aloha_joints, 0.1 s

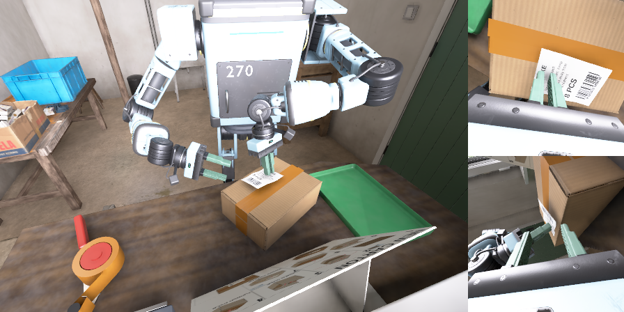R joints 9 41 -20 113 103 -49 19, 360 -128 147, 24 94 -26, -7 -25 -96, 51. L joints 90 10 -106 111 63 -89 141, 342 18 119, 22 15 -96, 59 -81 1, 9. Torso joints 503. Base. Camera 882 -136 586, -80 6 -59, 9 100 -2
[1.572, 0.177, -1.848, 1.932, 1.102, -1.556, 2.469, 0.08, 0.155, 0.708, -0.349, 1.979, 1.799, -0.859, 0.337, 0.47, 0.503, 0.000, 0.000, 0.000]

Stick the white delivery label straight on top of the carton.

[1.560, 0.177, -1.860, 1.920, 1.088, -1.540, 2.466, 0.09, 0.104, 0.801, -0.240, 2.047, 1.889, -0.888, 0.353, 0.77, 0.502, 0.000, 0.000, 0.000]
